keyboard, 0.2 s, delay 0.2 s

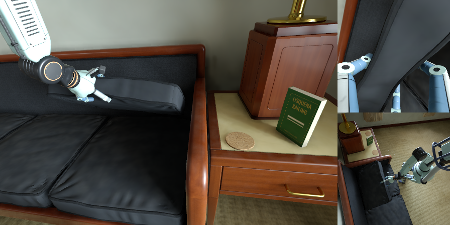R -295 259 628, 16 63 76, -13 78 -61, 86, tips 0 -56 147, 35 31 145, -39 32 145. Camera 966, -4 52 85, 100 8 0

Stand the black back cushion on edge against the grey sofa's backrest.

> r1 w1 x15
